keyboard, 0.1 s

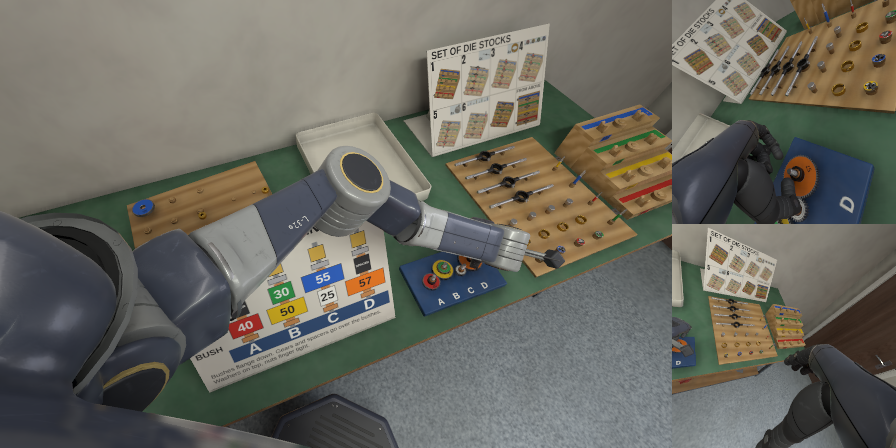R 525 288 134, 0 100 0, 40 0 92, 96, tips 15 -12 123, 21 106 124, 4 106 125, -13 107 122, -28 104 102. L 321 677 380, -1 100 1, -29 0 -96, 14, tips 17 -26 107, 17 -68 108, 6 -43 67, -10 -42 59, -21 -40 54. Base. Head 24 56. Camera 739, 0 83 56, 100 0 0

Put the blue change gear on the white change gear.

L> r8 x1 middle 0 -1 2 ring 0 -1 1 little 0 1 2
